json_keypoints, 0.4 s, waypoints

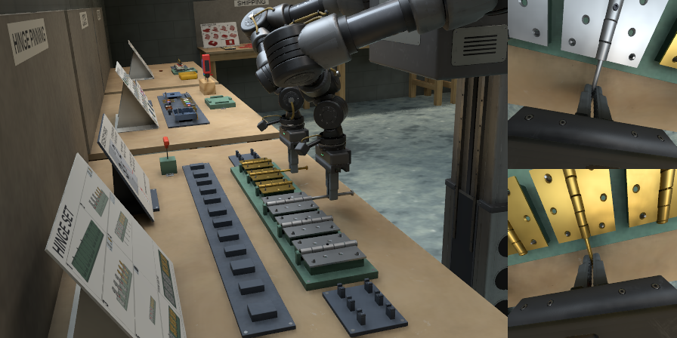R 318 -281 36, 0 0 -100, 6 -100 0, 5. L 277 -45 36, 0 0 -100, 6 -100 0, 7. Base. Camera 652 1135 514, -14 -94 -31, -98 17 -6
{"right": {"points": [317.7, -281.5, 155.8, 317.0, -268.8, 35.9, 318.5, -294.0, 35.8]}, "left": {"points": [277.2, -45.0, 156.4, 277.8, -58.1, 36.3, 276.3, -31.5, 36.4]}, "base": [0.0, 0.0, 0.000]}

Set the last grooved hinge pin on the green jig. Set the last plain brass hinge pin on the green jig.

{"right": {"points": [323.3, -281.1, 156.3, 323.3, -270.8, 36.3, 324.6, -290.7, 36.2]}, "left": {"points": [285.1, -43.6, 156.4, 285.8, -53.6, 36.5, 284.6, -33.7, 36.4]}, "base": [0.1, 0.0, 0.000]}
